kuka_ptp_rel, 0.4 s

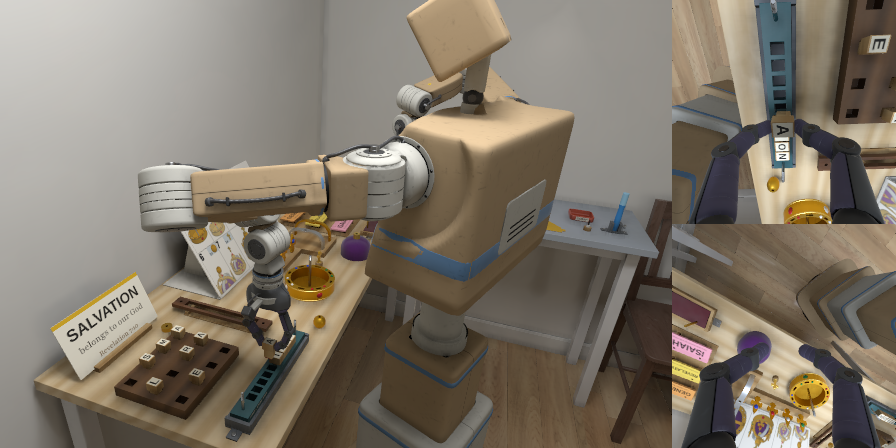R joints 118 41 -122 125 -68 10 30, 323 -280 220, 0 0 -100, -77 63 0, 34, tips 0 -26 146, 0 25 147. L joints 88 55 -118 136 -69 -22 9, 228 321 99, 1 0 -100, 92 38 1, 20, tips 0 17 145, 0 -19 146. Torso joints 622. Base. Camera -356 808 725, 59 -69 -42, -75 -66 4

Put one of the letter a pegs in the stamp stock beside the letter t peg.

R: PTP_REL {A1 0.01, A2 0.02, A3 0.00, A4 0.05, A5 0.00, A6 -0.02, A7 0.03}
R: GRIP(33.8)
L: PTP_REL {A1 -1.37, A2 -0.18, A3 -0.35, A4 0.06, A5 0.58, A6 -1.60, A7 0.02}
L: GRIP(4.9)
L: SET_thumb({thumb_x 0.0, thumb_y 1.4, thumb_z 0.7})
L: SET_index({index_x 0.0, index_y -0.9, index_z 1.4})
